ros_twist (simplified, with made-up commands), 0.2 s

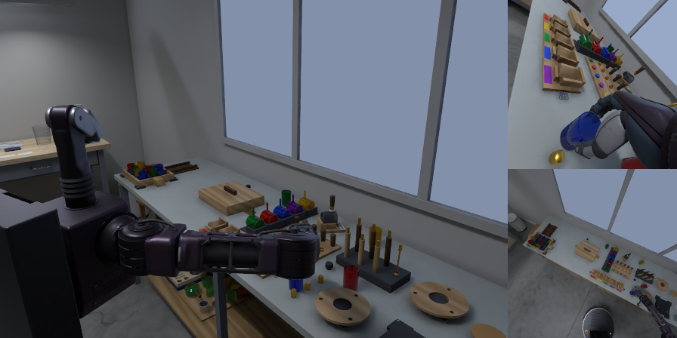R 534 -297 68, -1 0 -100, 92 40 -1, 40, tips 13 10 105, 20 64 106, 5 63 105, -8 34 50, -18 34 45. Base. Camera -376 -722 732, 80 51 -31, 53 -85 -2

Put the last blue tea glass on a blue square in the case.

twist: {linear: {x: 0.012, y: 0.007, z: 0.124}, angular: {x: 0.00, y: 0.00, z: -0.02}}
gripper: {position: 0.025}
thumb: {thumb_x: 0.000, thumb_y: 0.000, thumb_z: 0.000}
index: {index_x: 0.000, index_y: 0.000, index_z: 0.000}
middle: {middle_x: 0.000, middle_y: 0.000, middle_z: 0.000}
ring: {ring_x: 0.000, ring_y: 0.000, ring_z: -0.005}
little: {little_x: 0.000, little_y: 0.001, little_z: -0.005}
cmd_vel: {linear: {x: 0.000, y: 0.000}, angular: {z: 0.00}}
